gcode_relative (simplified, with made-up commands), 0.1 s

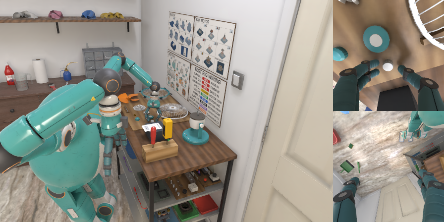R 298 -380 380, 2 0 -100, 0 100 0, 126, tips 0 -75 146, 12 74 147, -12 74 147. L 297 495 33, -4 -18 -98, 100 -2 -4, 40, tips 0 29 146, 12 -28 147, -12 -28 146. Base. Camera 486 -944 821, -6 89 -44, 100 8 3

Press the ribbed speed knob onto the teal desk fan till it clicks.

T2 G91 G1 X-0.2 Y-0.2 Z-1.1 A0.0 B0.0 C0.0 S40.0
